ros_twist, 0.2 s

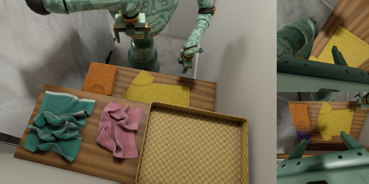R 333 -86 554, 0 0 -100, 10 100 0, 103. L 290 220 164, 0 0 -100, 100 3 0, 58. Base. Camera 838 -103 1202, -37 2 -93, 12 99 -3

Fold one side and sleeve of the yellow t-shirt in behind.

right_twist: {linear: {x: -0.019, y: 0.015, z: -0.058}, angular: {x: 0.00, y: 0.00, z: -0.43}}
right_gripper: {position: 0.102}
left_twist: {linear: {x: 0.016, y: 0.008, z: 0.009}, angular: {x: 0.00, y: 0.00, z: -0.08}}
left_gripper: {position: 0.056}
cmd_vel: {linear: {x: 0.000, y: 0.000}, angular: {z: 0.00}}
